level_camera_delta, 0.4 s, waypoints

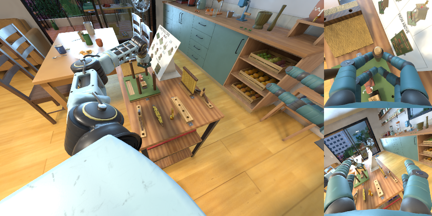R 291 154 177, -9 7 99, 92 38 5, 112, tips 19 -66 131, 19 66 131, -19 66 131, -19 -66 131. L -123 416 756, -1 82 58, 100 1 0, 14, tips 18 15 131, 19 -15 131, -19 -7 127, -19 6 127. Base. Head 49 50. Camera 540, 0 77 64, 100 0 0

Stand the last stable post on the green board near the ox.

R500500500500500500500 L500500500500500500507t500505499i500496499m500496500r500505500 B500500500
